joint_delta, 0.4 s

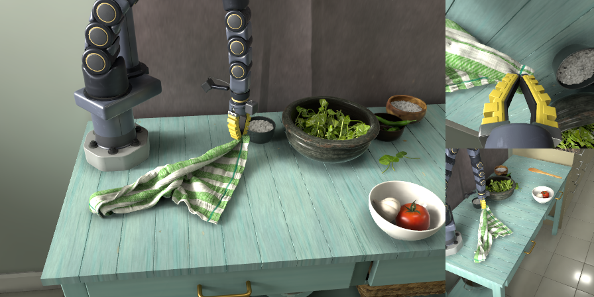R joints -36 13 -1 33 15 3 24, 251 188 77, 0 0 -100, 0 100 0, 0. Camera 792 -529 669, -52 62 -58, 77 64 0

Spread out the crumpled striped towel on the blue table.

R512528492471501510502500
